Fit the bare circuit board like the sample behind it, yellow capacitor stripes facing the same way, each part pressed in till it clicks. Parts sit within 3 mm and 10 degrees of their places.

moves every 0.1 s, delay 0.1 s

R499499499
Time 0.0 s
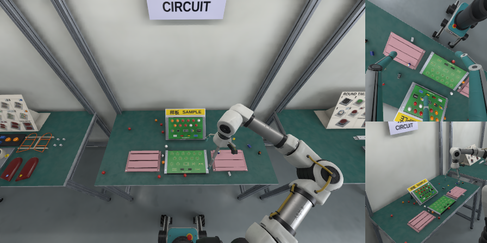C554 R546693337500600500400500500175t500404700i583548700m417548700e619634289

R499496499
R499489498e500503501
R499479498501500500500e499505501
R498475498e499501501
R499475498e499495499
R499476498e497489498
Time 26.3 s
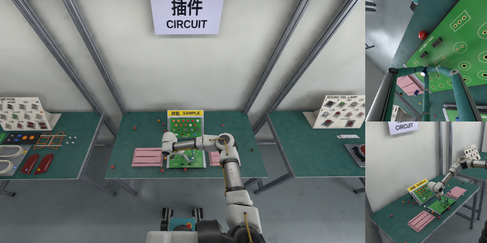C554 R516768359554584489479526594011t500487699i506504698m487508699e554667336

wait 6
R501503498
R501501498
R501500498
R501499498
hold
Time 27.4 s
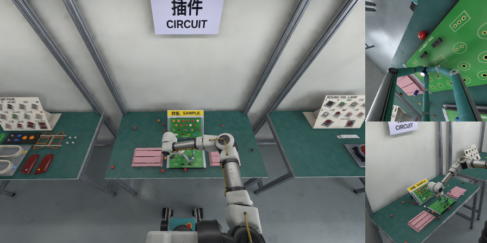C554 R516768359554584489479526594011t500487699i506503698m487508699e554667335

hold
hold
Rt499513496i496499499m514486493
hold
hold
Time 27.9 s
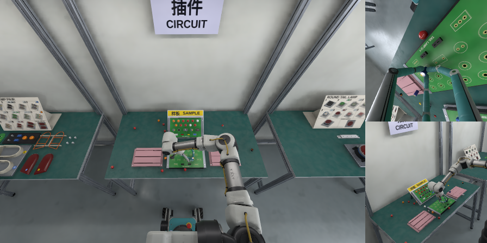C554 R516768359554584489479526594011t500487699i506504699m487509699e554667335

R499498499
R499497499500499501500
R499496498502498504500
R499497497503496507500
R500498498503497507500
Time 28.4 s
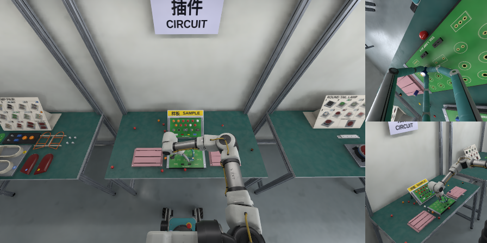C554 R516768359552585490478525594011t500488699i506504699m487509699e555666335

R500500499501498504500
hold
R498502499
R499503499
R499504499
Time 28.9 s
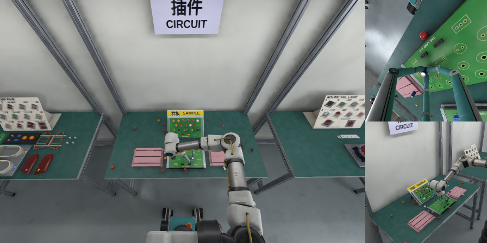C554 R516768359548588493474522594011t500488699i506504699m486509699e560665335

R500505499e498500500
hold
R500506499
hold
R500506498
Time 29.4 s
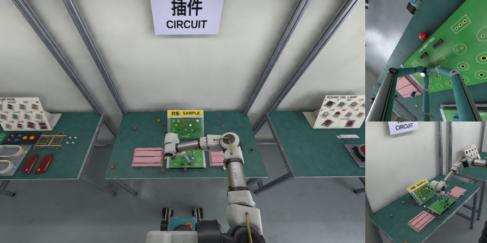C554 R516769359548588493474522594010t500488699i505504698m486508699e559665336

hold
hold
hold
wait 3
R501504498
R501505498
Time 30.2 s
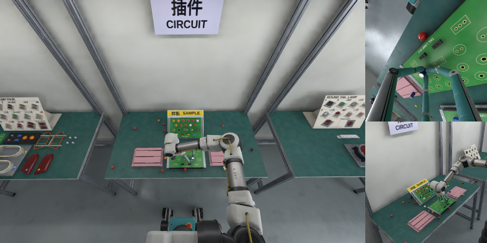C554 R515769359548588493474522594009t500488699i503503698m485508699e559666335

R501506498
R501507499
hold
hold
hold
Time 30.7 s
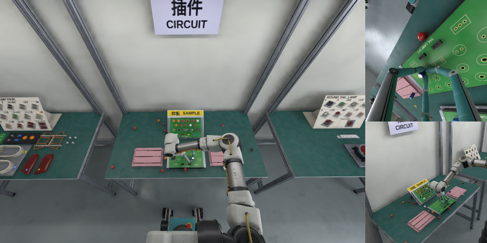C554 R516770360548588493474522594008t500489699i503503698m484507699e558666335

R501504498t499510497m517488494
hold
hold
R501502498
R501501498
R501500498
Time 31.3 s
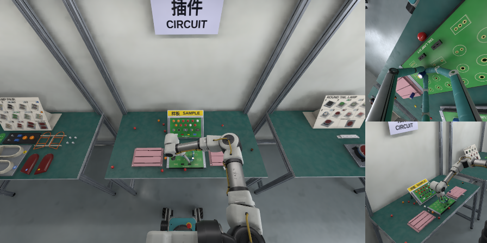C554 R516770359548588493473522594008t500489699i503503698m485508699e558666335

R501499498
hold
hold
hold
R500500499
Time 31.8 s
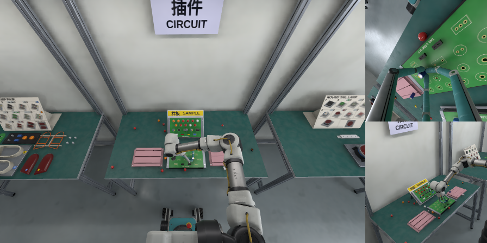C554 R516770359547588493474522594007t500489699i503503698m487509699e559666335

hold
hold
R500498499
R500497499500501500500
R500497501498506499500
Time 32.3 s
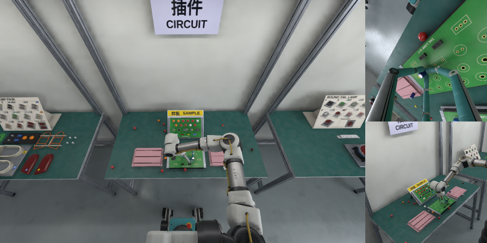C554 R516770359548588493474522594007t500489699i503503698m487508699e559666335

R499498503495511498500t500504499i496496498m506498499
R498500505494514498500t500505499i494495497m506499499
R498501505494513498500t500497502i501499501m497504503
Rt500500502i499498501m500502502
R499500501499504499500t500501501m501501502
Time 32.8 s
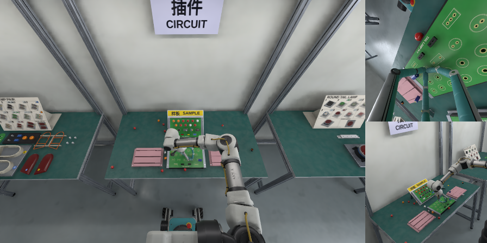C554 R516770359547586479490529595001t500493699i504504699m493503698e555668335

Rt500504501m503499501
R499500499t500505500i498498500m504498500
R499499499t500501500i499499500m502500500
R499493499t500498499i501499499m500501499
R499483499t500491499i507503499m494504499
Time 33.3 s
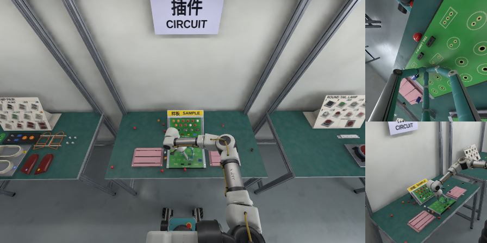C554 R516770359547585478492529595000t500494700i505504700m493504700e554669335

R500476499t500485499i514507499m488507499
R500474499t500486500i514508500m487507500
R500480499
R499488499t500497500
hold
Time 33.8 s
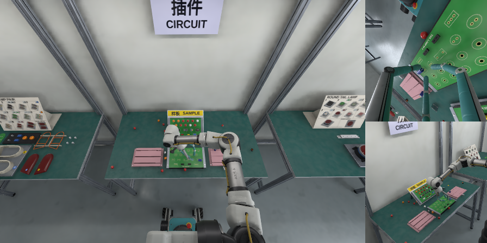C554 R516761360547585478491529595032t500477699i519511699m480511699e557664335

hold
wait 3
R501491499500499504500m501500500
R504484498501499509500t500504499i494497498m506497498
R510482498502498515500t500502500i499499500m502499500
R516487497502498519500t500503499i496498499m504498499e558487489
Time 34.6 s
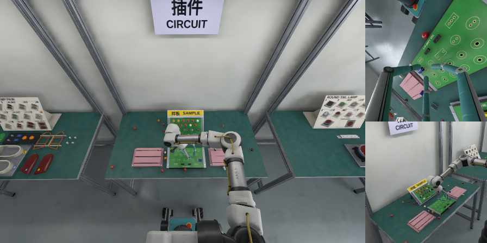C554 R516759359544587479490529595031t500477699i519511699m481511699e561662335

R519493497502497522500t500499501i502501501m498501501e566493483
R520496496503497523500
R520499496503496524500
R520500496504496523500
R520501496504496523500
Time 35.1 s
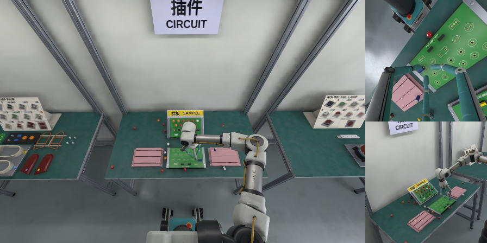C554 R522756359515598484477519596029t500478700i518511699m482510699e588659327

R520502496504497523500
R520502496505497523500
R520504496505497523500
R520504497506496523500
R520505497506496523500e540509456
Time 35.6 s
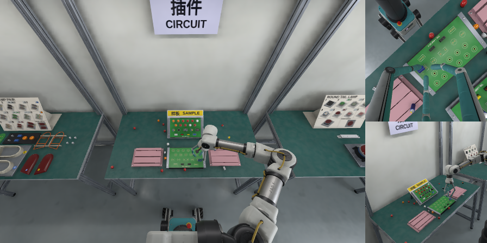C554 R528758358481598491468503595030t500478700i518511699m482511699e613664311

R519505496506496523500
R519506496506497523500
R519506496506497523500
R519508496507497523500
R518508497508497523500
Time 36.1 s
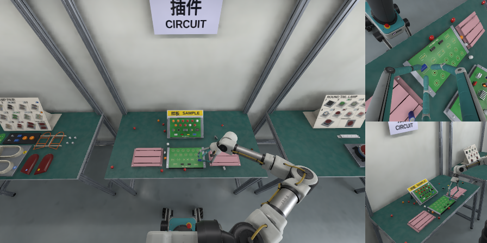C554 R534760357448586497465483592030t500478700i518511699m482511699e627669292

R517509497508498522500
R510510497506498518500
R503510498505499513500
R498507499503499507500
hold
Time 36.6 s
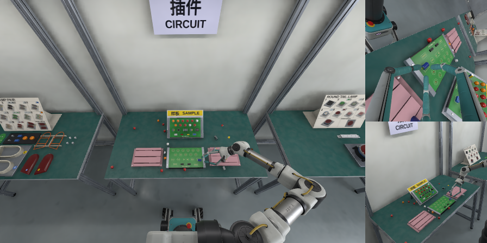C554 R539763357425566503471464588030t500478700i518511699m482511699e632674282

hold
hold
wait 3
R496501498500501500500
R492504498
R490507498500501500500
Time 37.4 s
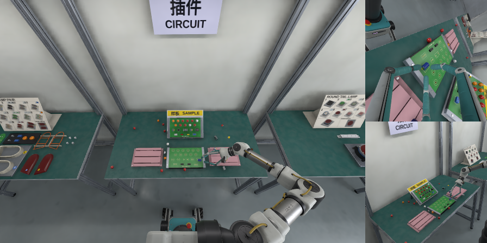C554 R538764357424564503471462588030t500478700i518511699m482511699e632676282

R489507499500501500500
R488508499
R488508499e495503507
R489507499
R491506500
